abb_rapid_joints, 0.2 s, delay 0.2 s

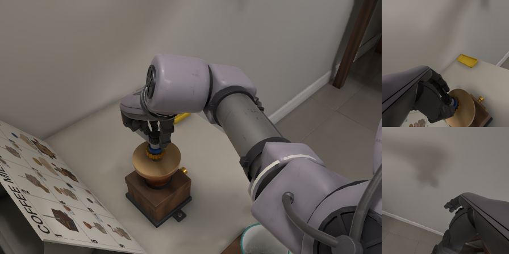R joints -43 117 121 20 -28 99, 486 -386 1169, 0 0 -100, 100 0 0, 96, tips 15 -12 123, 26 105 124, 5 106 125, -16 106 122, -40 102 103. L joints -31 42 116 21 -45 25, 347 424 969, -1 -1 -100, -100 0 1, 31, tips 15 -24 124, 23 -70 125, 5 -70 126, -11 -40 66, -27 -38 59. Torso joints 725. Base. Camera -80 621 1455, 60 -38 -70, -52 -85 2
T_ROB_R: MoveAbsJ [-42.5,116.8,121.1,20.3,-27.8,99.1], vmax, fine, tool0;
T_ROB_R: g_MoveTo 96.0;
T_ROB_R: Set_thumb [15.0,-12.1,123.1];
T_ROB_R: Set_index [25.9,105.4,124.4];
T_ROB_R: Set_middle [5.0,106.3,125.3];
T_ROB_R: Set_ring [-16.1,106.2,121.7];
T_ROB_R: Set_little [-39.7,102.0,103.2];
T_ROB_L: MoveAbsJ [-31.1,42.1,115.6,21.5,-44.6,24.5], vmax, fine, tool0;
T_ROB_L: g_MoveTo 31.3;
T_ROB_L: Set_thumb [15.2,-23.8,124.4];
T_ROB_L: Set_index [22.6,-70.2,125.4];
T_ROB_L: Set_middle [5.0,-70.1,125.6];
T_ROB_L: Set_ring [-11.3,-40.2,65.8];
T_ROB_L: Set_little [-27.1,-37.7,59.3];
Set_torso [725.0];
Set_base [0.0,0.0,0.0];

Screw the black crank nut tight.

T_ROB_R: MoveAbsJ [-42.6,116.9,121.0,20.2,-27.7,99.2], vmax, fine, tool0;
T_ROB_L: MoveAbsJ [-19.9,18.7,113.1,-14.0,-72.4,60.8], vmax, fine, tool0;
T_ROB_L: Set_thumb [15.1,-23.4,124.5];
T_ROB_L: Set_index [23.0,-70.2,125.4];
T_ROB_L: Set_middle [5.0,-69.5,125.7];
T_ROB_L: Set_ring [-11.3,-40.1,66.1];
T_ROB_L: Set_little [-27.3,-37.6,58.9];
Set_base [0.1,0.1,0.0];
